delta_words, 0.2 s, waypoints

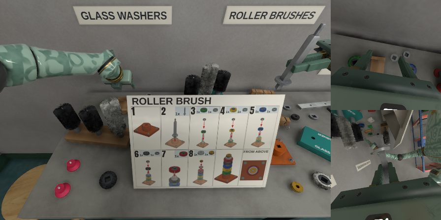R 338 200 355, -97 26 1, -1 1 -100, 14. L -189 417 564, 2 82 57, 100 0 -3, 74. Base. Head 0 46. Camera 518, 0 72 70, 100 0 0

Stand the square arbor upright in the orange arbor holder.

R right 28 down 44 near 7 tipaway 0 close 5 L left 33 down 8 near 9 ccw 13 open 4 B500500500 E499500
